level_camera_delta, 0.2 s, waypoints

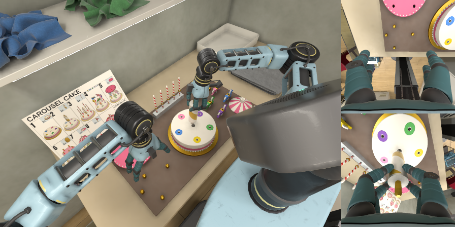R 67 592 500, -18 98 -4, 24 0 -97, 16, tips 19 -16 130, 19 16 130, -19 16 130, -19 -16 130. L -102 545 239, 0 100 0, 72 0 69, 112, tips 19 66 131, 19 -66 131, -19 -66 131, -19 66 131. Base. Camera 1664, -5 79 61, 100 6 0

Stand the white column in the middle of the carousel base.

R502506499500500499485t499512495i500479491m500480491r500521491 L499500500 B500500500
